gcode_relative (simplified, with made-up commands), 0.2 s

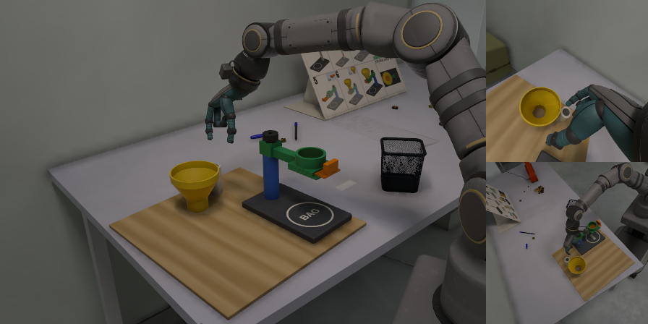R 597 -168 168, -8 33 -94, 92 -34 -20, 40, tips 13 3 105, 13 75 105, 5 36 62. Base. Camera 84 578 532, 47 -77 -43, -86 -51 -5

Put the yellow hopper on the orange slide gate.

G91 G1 X19.8 Y-0.2 Z-2.6 A1.5 B0.6 C-7.8 S40.1
